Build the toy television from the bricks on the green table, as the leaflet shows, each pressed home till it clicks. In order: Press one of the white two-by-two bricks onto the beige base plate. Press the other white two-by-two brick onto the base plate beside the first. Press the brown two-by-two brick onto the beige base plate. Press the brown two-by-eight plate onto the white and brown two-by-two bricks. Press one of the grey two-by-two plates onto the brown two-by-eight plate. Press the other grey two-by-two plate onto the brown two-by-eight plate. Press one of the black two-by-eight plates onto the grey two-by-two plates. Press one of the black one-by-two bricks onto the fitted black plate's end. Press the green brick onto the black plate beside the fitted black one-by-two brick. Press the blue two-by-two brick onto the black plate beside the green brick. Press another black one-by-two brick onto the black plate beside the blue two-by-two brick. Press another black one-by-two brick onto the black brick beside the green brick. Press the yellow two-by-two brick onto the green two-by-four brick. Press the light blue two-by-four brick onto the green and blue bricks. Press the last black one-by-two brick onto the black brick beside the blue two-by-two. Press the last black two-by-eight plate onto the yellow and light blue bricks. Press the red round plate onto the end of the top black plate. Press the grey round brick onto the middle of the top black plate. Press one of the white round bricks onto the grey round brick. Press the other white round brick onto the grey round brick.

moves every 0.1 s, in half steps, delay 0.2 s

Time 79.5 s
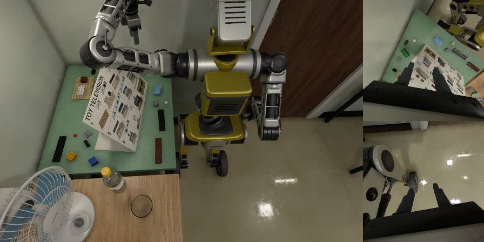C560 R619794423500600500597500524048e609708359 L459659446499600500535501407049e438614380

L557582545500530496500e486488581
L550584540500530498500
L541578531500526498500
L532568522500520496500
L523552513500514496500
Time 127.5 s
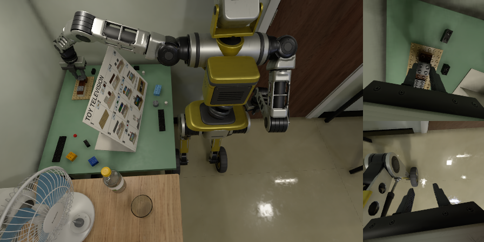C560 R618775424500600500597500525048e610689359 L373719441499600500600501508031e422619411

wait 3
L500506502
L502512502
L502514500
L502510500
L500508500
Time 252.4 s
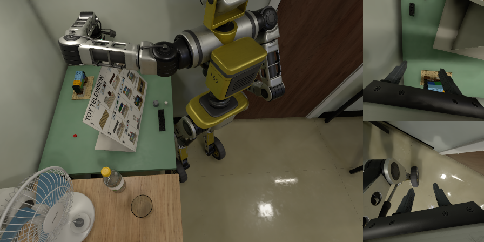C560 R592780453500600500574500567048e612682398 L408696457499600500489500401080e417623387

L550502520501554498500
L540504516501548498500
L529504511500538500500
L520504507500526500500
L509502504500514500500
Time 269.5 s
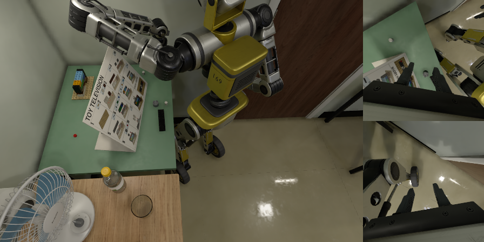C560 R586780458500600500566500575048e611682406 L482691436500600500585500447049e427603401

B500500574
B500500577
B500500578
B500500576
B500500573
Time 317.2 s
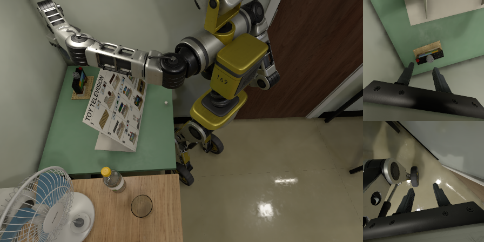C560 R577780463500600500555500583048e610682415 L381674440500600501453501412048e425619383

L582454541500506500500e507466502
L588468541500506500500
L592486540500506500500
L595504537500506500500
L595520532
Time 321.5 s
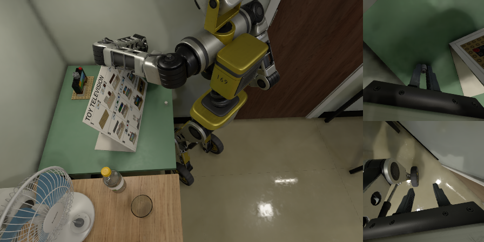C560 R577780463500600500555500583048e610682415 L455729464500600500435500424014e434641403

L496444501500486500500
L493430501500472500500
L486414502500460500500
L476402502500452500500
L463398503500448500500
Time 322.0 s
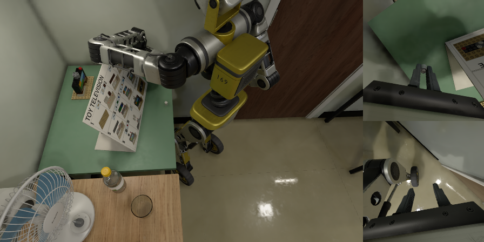C560 R577780463500600500555500583048e610682415 L454718464500600500443500418014e432635401

L453400501500446500500e490444479
L446406499500446500500
L439410497500446500500
L430416492500446500500
L424422488500446500500
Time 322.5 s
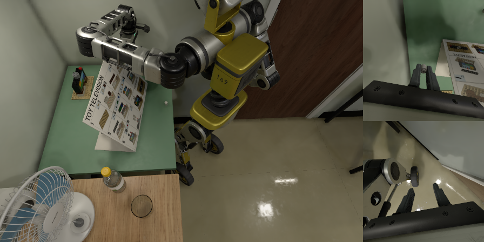C560 R577780463500600500555500583048e610682415 L443691464499600501489500401014e428621395

L418432484500446500500
L411440482500448500500
L404452477500448500500
L400464472500446500500
L399480468500446500500
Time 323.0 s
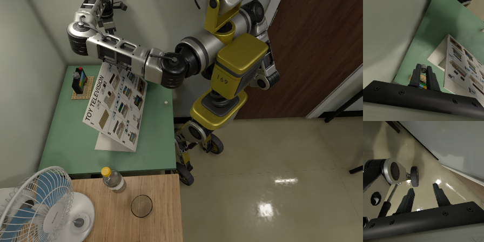C560 R577780463500600500555500583048e610682415 L419669460500600501544500410014e427612387

L398494464501446502500
L400512459501446502500
L403526457500448500500
L411544455500448500500
L420558455498446501500
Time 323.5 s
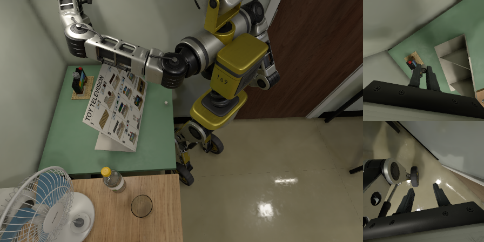C560 R577780463500600500555500583048e610682415 L392667449500600501583501444014e426614386

L431572456498446501500
L445580463501448502500
L463582471501454502500
L476574481500462500500
L489560491500476500500
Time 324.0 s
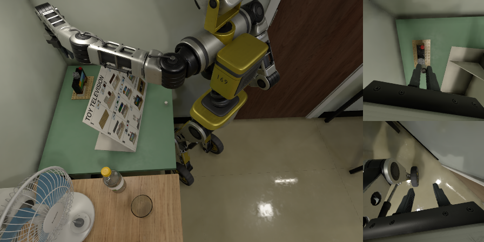C560 R577780463500600500555500583048e610682415 L374683439500600501599500486014e426623388

L496546498501486502500
L499534498
L500524500
L501512502
L501504502
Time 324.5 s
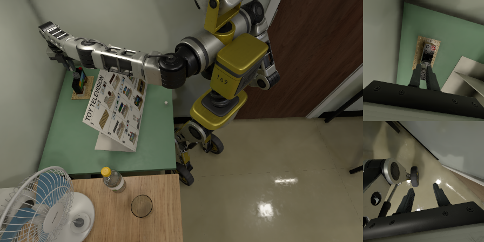C560 R577780463500600500555500583048e610682415 L371698436499600502600500508014e427631391

hold
hold
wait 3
L500504500499500498500
L502508499497500497500
L502510499
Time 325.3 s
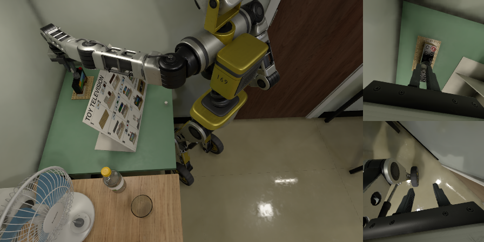C560 R577780463500600500555500583048e610682415 L371700436499600502600500507014e427632391

L500508500
L498508501
L500510500
L500512500
L500512500
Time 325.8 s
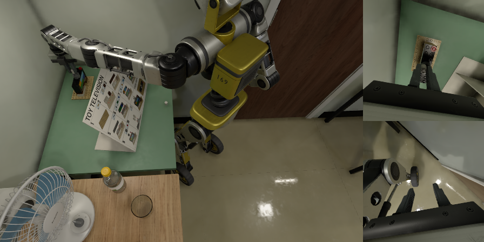C560 R577780463500600500555500583048e610682415 L371702436501600500600499507014e429634395

hold
L500508500499500498500
L500504500
L500502500500500500500
L500500500
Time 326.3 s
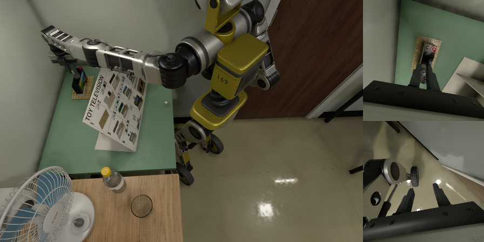C560 R577780463500600500555500583048e610682415 L371702436501600500600499507014e430635397

hold
hold
L500500500500500500518
hold
hold
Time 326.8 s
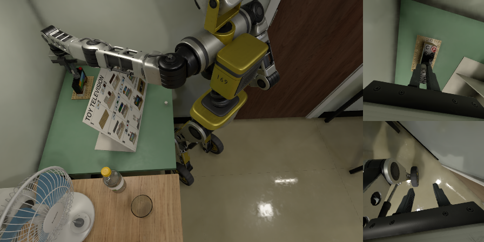C560 R577780463500600500555500583048e610682415 L371702436501600500600499507014e429635396

hold
L500492500
L500476500
L502456499500504500500
L502440499500512500500
L510426499500520500500
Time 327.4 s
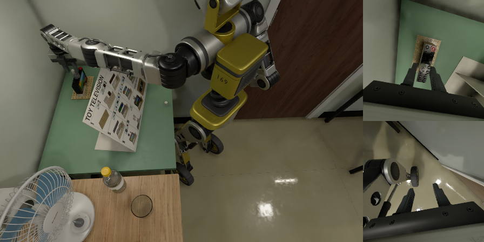C560 R577780463500600500555500583048e610682415 L371700436501600500600499507032e429633395

L520412502500528500500
L528404499500532500500e491440455
L540404500500534500500e495438454
L552410500500536500500
L561414501500536500500
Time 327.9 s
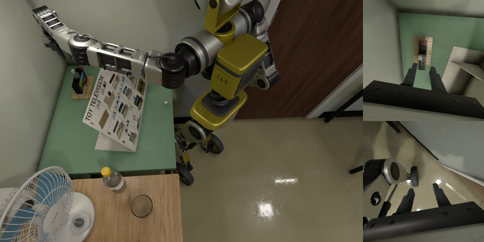C560 R577780463500600500555500583048e610682415 L375679436500600500599500487032e425620384

L569422501499534498500
L578430502499534498500
L586440503500534500500
L593450502502534499500
L599464502500536497500
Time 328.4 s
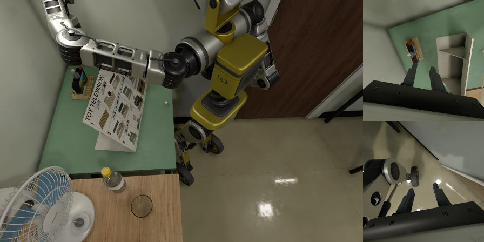C560 R577780463500600500555500583048e610682415 L392656436500600500589500455032e425608373

L603478504499536498500
L603494504499534498500
L605506503500534497500e502494493
L603522504500534497500e502496499
L600536504500534500500
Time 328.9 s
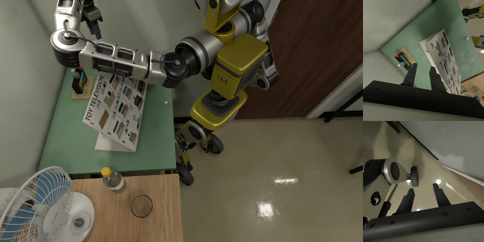C560 R577780463500600500555500583048e610682415 L419647437499600500570500428032e426604366

L595548503500536500500
L588560504500536497500
L578572502500534497500
L569580501499534498500
L559584502500534500500e496526532
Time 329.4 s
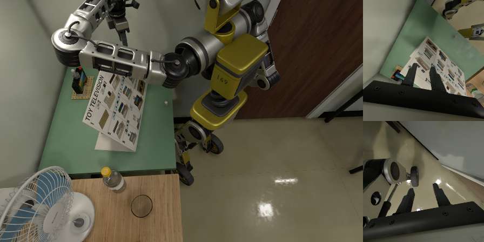C560 R577780463500600500555500583048e610682415 L446658438500600500542500409032e426605369

L552586503502534499500e497530534
L541580502502530499500e498534531
L530572501500526500500e499532530
L521558500500520500500
L516544500500516500500
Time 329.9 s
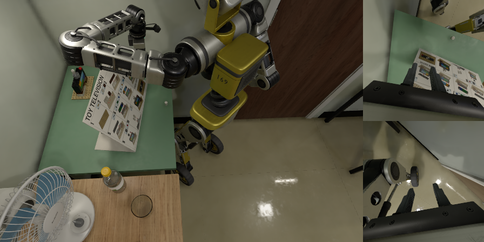C560 R577780463500600500555500583048e610682415 L461681438500600500512500401032e425614377

L510528499502510499500
hold
L500502500500500500500
hold
hold
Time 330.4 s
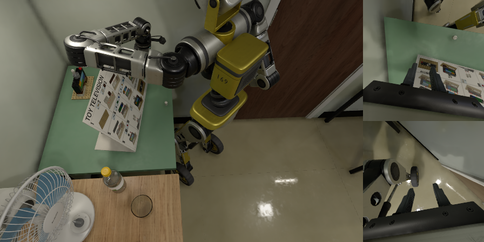C560 R577780463500600500555500583048e610682415 L465691438500600500499500400032e425619381

B500500505
B500500518
B500500530
B500500533
B500500522
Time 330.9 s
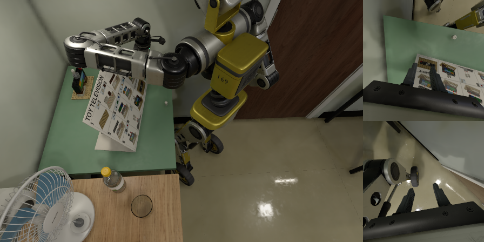C560 R576780464500600500553500585048e609682417 L464691437500600500501500400032e425619378

hold
hold
hold
hold
hold
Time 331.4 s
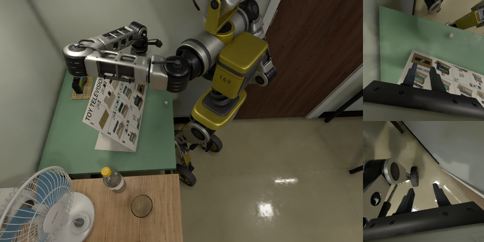C560 R572780465500600500548500588048e608682421 L462691431500600500508500400032e427619371

Le501486502
Le505466511
Le508450511
Le512450516
Le513448515
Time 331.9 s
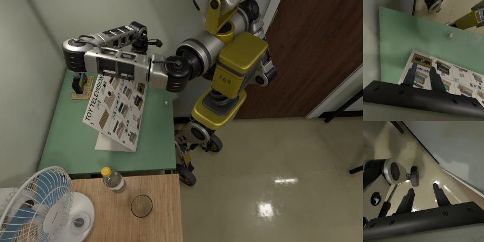C560 R572780465500600500548500588048e608682421 L462691431500600500508500400032e427615372

Le512456514
hold
hold
hold
L510510493
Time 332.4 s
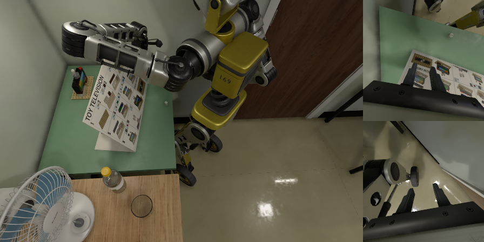C560 R572780465500600500548500588048e608682421 L462691431500600500508500400032e430604375

L520522486
L530532481
L539540475
L547548469
L553556464
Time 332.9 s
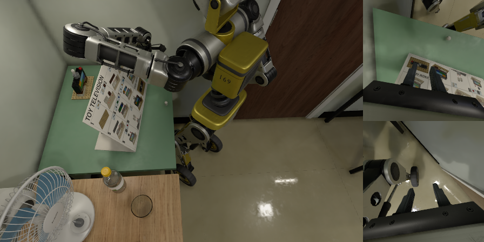C560 R572780465500600500548500588048e608682421 L467696428500600500508500400032e430606376

L561558461e502538540
L563556458
L557544452
L546534450e496558505
L530526456e493562483
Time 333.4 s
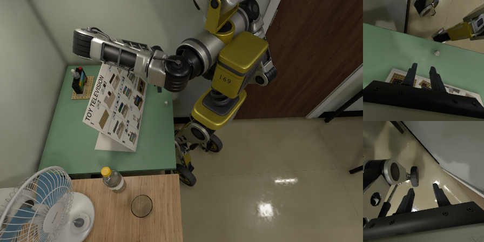C560 R572780465500600500548500588048e608682421 L483711418500600500508500400032e430616386

L520524466
L510522483
L503518493e499524491
L499510498e499520488
Le498506494
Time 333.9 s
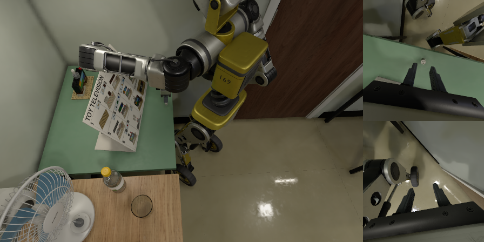C560 R572780465500600500548500588048e608682421 L489718409500600500508500400032e429630385

hold
hold
hold
L502514503e499524491
L503528505e500542486
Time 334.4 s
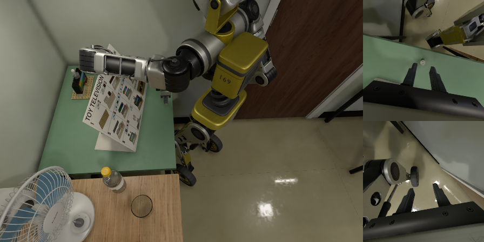C560 R572780465500600500548500588048e608682421 L489719409500600500508500400032e429632384

L501538502e503540490
L500540500e505532497
L501534502e504528495
L501522502e503524490
L500510500
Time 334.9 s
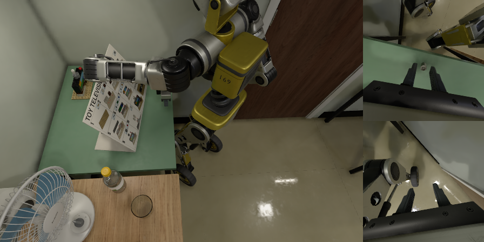C560 R572780465500600500548500588048e608682421 L489727409500600500508500400032e430641382

hold
hold
L500500500500500500468
hold
hold
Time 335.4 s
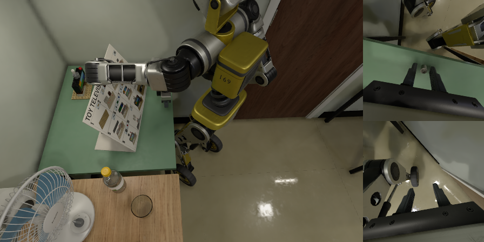C560 R572780465500600500548500588048e608682421 L489729409500600500508500400030e431644381

hold
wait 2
L500484500
L500464500
L494446502500496500500
L486434505500492500500
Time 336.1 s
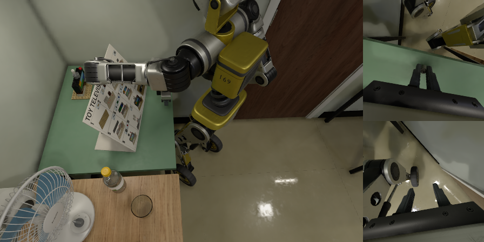C560 R572780465500600500548500588048e608682421 L489727409500600500508500400014e430643381

L469424512499482498500
L452420519499470498500
L440420526500462500500
L433424530500458500500e496438449
L429428531500456500500e498444450
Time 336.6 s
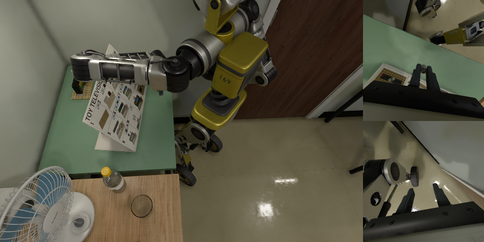C560 R572780465500600500548500588048e608682421 L481707413501600500525500403014e427629373

L428428529500456500500e504452458
L428426529498456501500
L429424528498458501500
L431424527500458500500
L431424524500458500500
